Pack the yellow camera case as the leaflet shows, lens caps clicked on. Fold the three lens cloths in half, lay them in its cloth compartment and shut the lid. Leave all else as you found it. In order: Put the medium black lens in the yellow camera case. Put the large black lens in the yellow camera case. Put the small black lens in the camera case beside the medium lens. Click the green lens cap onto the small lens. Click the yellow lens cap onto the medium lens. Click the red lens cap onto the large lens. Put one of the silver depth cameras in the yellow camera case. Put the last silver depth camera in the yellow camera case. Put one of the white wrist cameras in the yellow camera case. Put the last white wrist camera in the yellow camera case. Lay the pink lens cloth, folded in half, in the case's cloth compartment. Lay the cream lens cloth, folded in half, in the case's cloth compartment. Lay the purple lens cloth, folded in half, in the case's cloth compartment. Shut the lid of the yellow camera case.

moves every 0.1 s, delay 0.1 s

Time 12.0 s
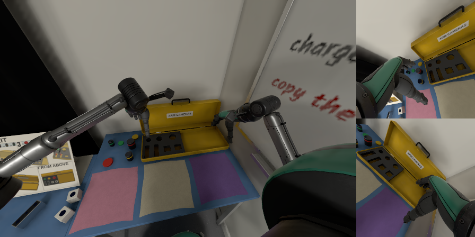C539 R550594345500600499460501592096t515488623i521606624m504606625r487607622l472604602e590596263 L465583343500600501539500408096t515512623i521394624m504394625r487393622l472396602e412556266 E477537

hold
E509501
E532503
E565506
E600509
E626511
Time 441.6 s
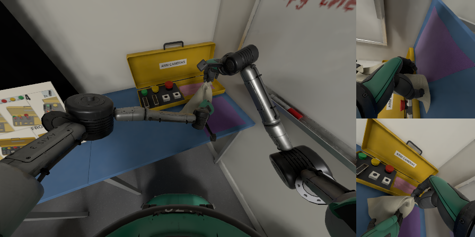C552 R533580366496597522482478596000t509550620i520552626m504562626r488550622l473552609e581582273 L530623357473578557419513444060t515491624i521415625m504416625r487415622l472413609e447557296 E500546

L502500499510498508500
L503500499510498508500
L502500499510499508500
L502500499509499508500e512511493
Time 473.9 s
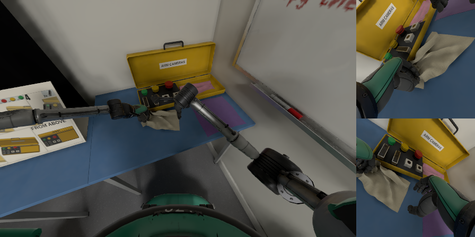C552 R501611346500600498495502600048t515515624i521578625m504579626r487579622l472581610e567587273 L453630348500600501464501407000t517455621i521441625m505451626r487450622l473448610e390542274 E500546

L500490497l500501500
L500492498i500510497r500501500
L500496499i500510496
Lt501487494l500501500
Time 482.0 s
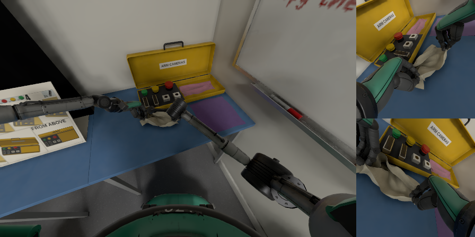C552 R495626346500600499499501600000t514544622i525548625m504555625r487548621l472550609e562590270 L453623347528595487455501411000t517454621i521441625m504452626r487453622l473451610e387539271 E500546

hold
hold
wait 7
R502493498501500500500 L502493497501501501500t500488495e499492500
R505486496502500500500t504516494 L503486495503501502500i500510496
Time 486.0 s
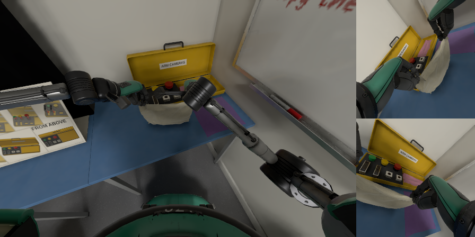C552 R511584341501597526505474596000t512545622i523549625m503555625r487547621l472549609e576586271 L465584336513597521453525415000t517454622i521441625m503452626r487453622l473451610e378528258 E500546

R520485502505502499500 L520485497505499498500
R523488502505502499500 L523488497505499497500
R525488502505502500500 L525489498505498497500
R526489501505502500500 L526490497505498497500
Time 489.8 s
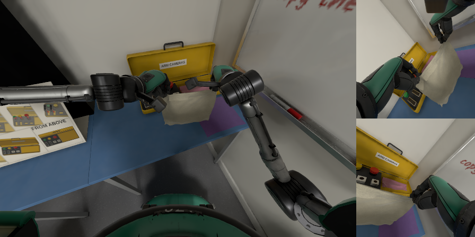C552 R534571343505591542511458590000t512544622i523549625m503555625r487547621l472549609e578593259 L487571334519591538459542419000t517454622i521441625m503453626r487453622l473451610e387527272 E500546

Re472510490
hold
R501500500
hold
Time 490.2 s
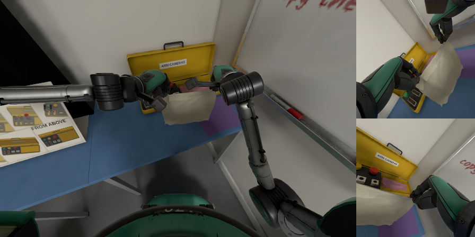C552 R534571343505591542511458590000t512544622i523549625m503555625r487547621l472549609e567598255 L487571334519591538459542419000t517454622i521441625m503453626r487453622l473451610e387527272 E500546

hold
hold
hold
hold
R512500502e512498500 L512501502e509497511
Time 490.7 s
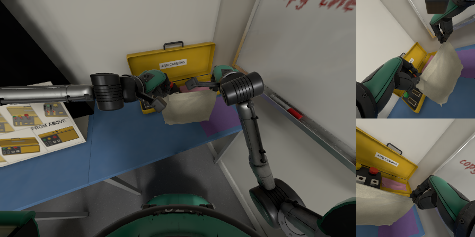C552 R534571343505590542511457590000t512544622i523549625m503555625r487547621l472549609e567598255 L487571334519591538459542419000t517454622i521441625m503453626r487453622l473451610e387527272 E500546

R524500504501501500500e520497497 L524502504501500499500e519498522
R531500506e519498494 L532502506
R531500506501501500500 L531501506
R530499505 L530501505501499499500
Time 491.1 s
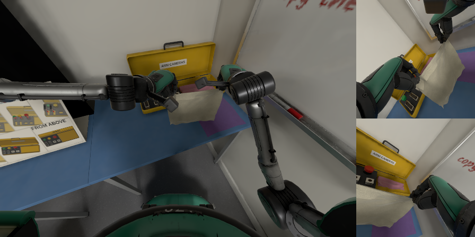C552 R542571345506590543512457589000t512544622i523549625m503555625r487547621l472549609e573597253 L495571336519590539459543419000t517454622i521441625m503453626r487453622l473451610e393526279 E500546

R529499505501501500500 L529501504502499499500
R530499505502501500500 L530502504
R530499505502501499500 L530502505e528501518
R530499505 L530501505502500499500e528501516
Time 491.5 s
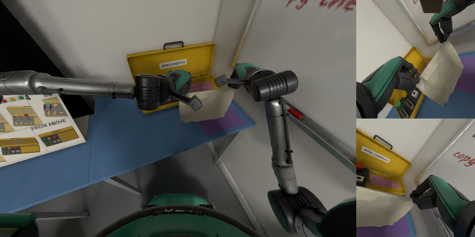C552 R554571348506589544513455589000t512544622i523549625m503555625r487547621l472549609e578597250 L508572338520590540460544420000t517454622i521441625m503453626r487453622l473451610e405528289 E500546

R530499505501501500500 L529501505e527502514
R529499505502501500500 L529502505e529504513
R527499505 L528501504501499499500e529503512
R518500503 L518501502e518503507
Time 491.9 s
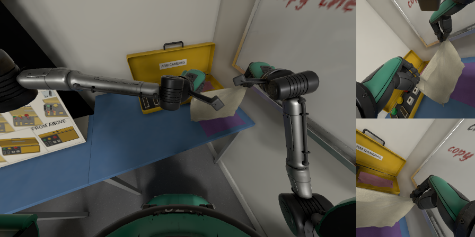C552 R567571350507589546514454588000t512544622i523549625m503555625r487547621l472549609e583596247 L520573341520589541461546420000t517454622i521441625m503453626r487453622l473451610e417529295 E500546

L506500501501500500500
hold
hold
hold
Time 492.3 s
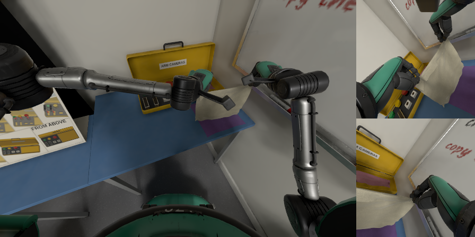C552 R571571351507588546514453587000t512544622i523549625m503555625r487547621l472549609e585595246 L525573342520588542461547421000t517454622i521441625m503453626r487453622l473451610e421530297 E500546

hold
hold
hold
hold
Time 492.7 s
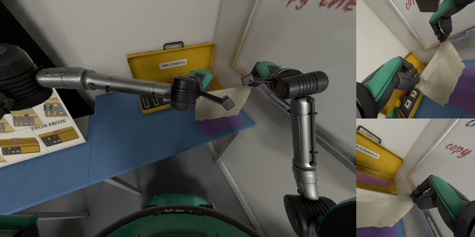C552 R571571351507588546514453587000t512544622i523549625m503555625r487547621l472549609e585595246 L525574342520588542461547421000t517454622i521441625m503453626r487453622l473451610e421530297 E500546

hold
hold
hold
hold
hold
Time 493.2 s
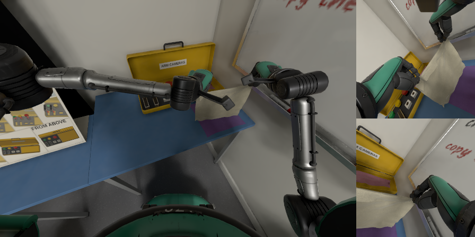C552 R571571351507588546514453587000t512544622i523549625m503555625r487547621l472549609e585595246 L525574342520588542461547421000t517454622i521441625m503453626r487453622l473451610e421530297 E500546

Re492503502
Re478508503
Re468511504
Re464510505
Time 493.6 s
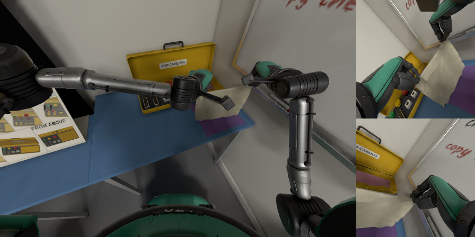C552 R571571351507588546514453587000t512544622i523549625m503555625r487547621l472549609e581597247 L525573342520588542461547421000t517454622i521441625m503453626r487453622l473451610e421530297 E500546

R500500500e463508505
Re465505505
hold
hold
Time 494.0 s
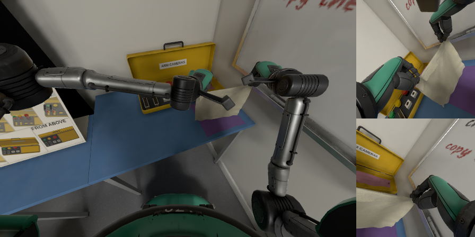C552 R571571351507588546514453587000t512544622i523549625m503555625r487547621l472549609e566600249 L525573342520588542461547421000t517454622i521441625m503453626r487453622l473451610e421530297 E500546

hold
hold
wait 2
B504499502
B510496506
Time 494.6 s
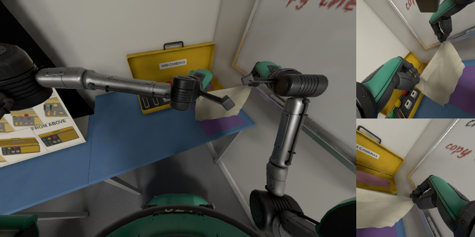C552 R571571351507588546514453587000t512544622i523549625m503555625r487547621l472549609e565600249 L525573342520588542461547421000t517454622i521441625m503453626r487453622l473451610e421530297 E500546

B518492512
B525489517
B531487520
L501501502 B535486523
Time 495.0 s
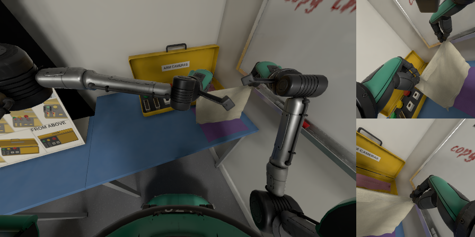C552 R571571351507588547514453587000t512544622i523549625m503555625r487547621l472549609e564600247 L525573342520588543461547421000t517454622i521441625m503453626r487453622l473451610e421530296 E500546

B538485525
B539485526
B538485525
B536485523
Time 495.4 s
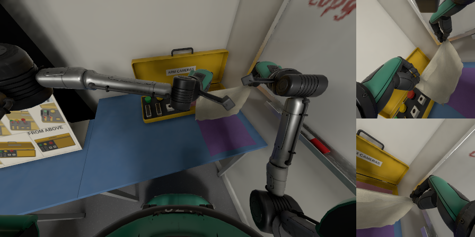C552 R571571351507588546514453587000t512544622i523548625m503555625r487547621l472549609e564600247 L525573342520588542461547421000t517454622i521441625m503453626r487453622l473451610e421530296 E500546

B532487521
B526489517
B519492513
B511495508
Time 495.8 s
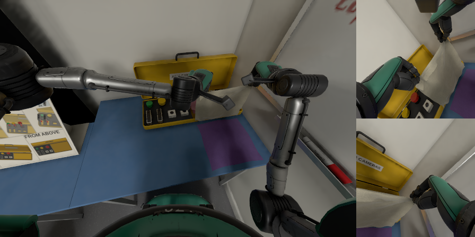C552 R571571351507588546514453587000t512544622i523548625m503555625r487547621l472549609e564600247 L525574341520588542461547420000t517454622i521441625m503453626r487453622l473451610e421530296 E500546

hold
hold
hold
hold
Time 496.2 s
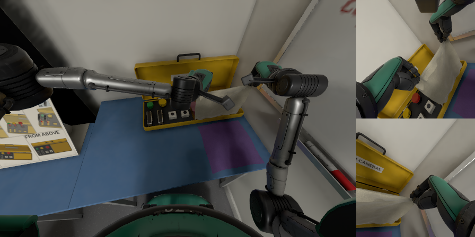C552 R571571351507588547514453587000t512544622i523548625m503555625r487547621l472549609e565600250 L525573342520588542461547421000t517454622i521441625m503453626r487453622l473451610e421530297 E500546

hold
hold
hold
hold
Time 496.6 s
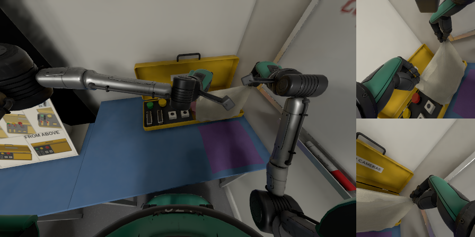C552 R571571351507588546514453587000t512544622i523548625m503555625r487547621l472549609e565600249 L525574342520588542461547421000t517454622i521441625m503453626r487453622l473451610e421530297 E500546

hold
hold
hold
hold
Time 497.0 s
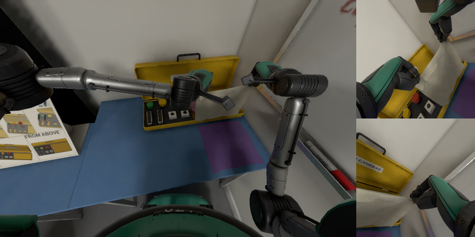C552 R571571351507588546514453587000t512544622i523548625m503555625r487547621l472549609e565600249 L525573342520588542461547421000t517454622i521441625m503453626r487453622l473451610e421530297 E500546

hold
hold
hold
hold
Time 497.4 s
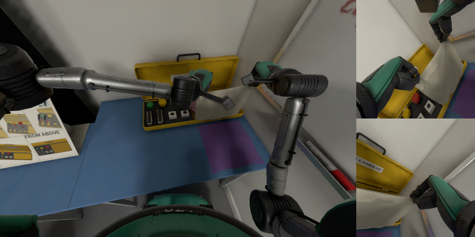C552 R571571351507588546514453587000t512544622i523548625m503555625r487547621l472549609e565600249 L525573342520588542461547421000t517454622i521441625m503453626r487453622l473451610e421530297 E500546

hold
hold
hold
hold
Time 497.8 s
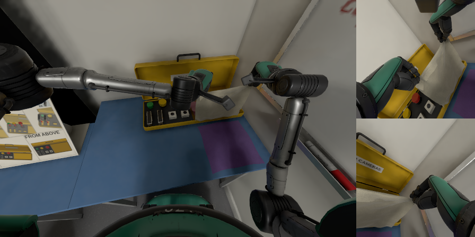C552 R571571351507588546514453587000t512544622i523548625m503555625r487547621l472549609e565600249 L525573342520588542461547421000t517454622i521441625m503453626r487453622l473451610e421530297 E500546

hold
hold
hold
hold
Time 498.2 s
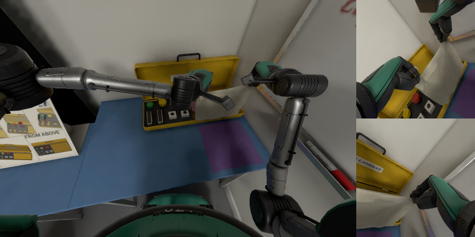C552 R571571351507588546514453587000t512544622i523548625m503555625r487547621l472549609e565600249 L525573342520588542461547421000t517454622i521441625m503453626r487453622l473451610e421530297 E500546

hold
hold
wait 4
R505503510501501500500e515497501 L505504511501500499500
R511507521502501500500e529494502 L511508521502499499500
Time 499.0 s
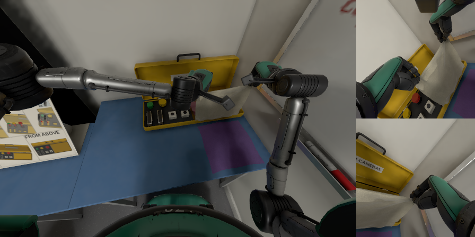C552 R571571351507588546514453587000t512544622i523548625m503555625r487547621l472549609e565600249 L525573342520588542461547421000t517454622i521441625m503453626r487453622l473451610e421530297 E500546

R513510526502501499500e529493503 L513511525502499499500
R511511525502501499500e516495505 L512512524502499499500
R507512522501501500500 L508513522
R503513520 L504514520499500500500
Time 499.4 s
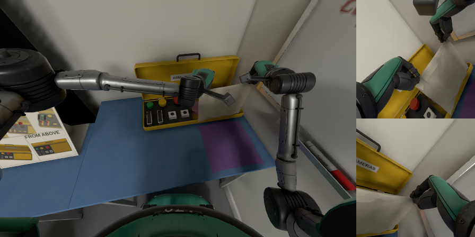C552 R576575360509587548515451586000t512544622i523548625m503555625r487547621l472549609e574597251 L529578351521587545463549421000t517454622i521441625m503453626r487453622l473451610e427533299 E500546

R501514519499500501500 L501515517
R500516517498500501500 L500515515498500501500
R499515515497500500500 L499515515498500501500
R498514514497500500500 L499515514497500501500e506502501
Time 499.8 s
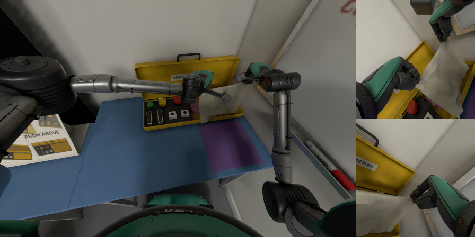C552 R577582369508588546515453587000t512544622i523548625m503555625r487547621l472549609e574596256 L530585360520588542463547420000t517454622i521441625m503453626r487453622l473451610e431537299 E500546

R498514514497500501500 L498515513497500501500
R498515514497500501500 L498513514497500502500
R497515514497500501500 L497515515497500502500
R497515516496500500500 L497514516497500501500
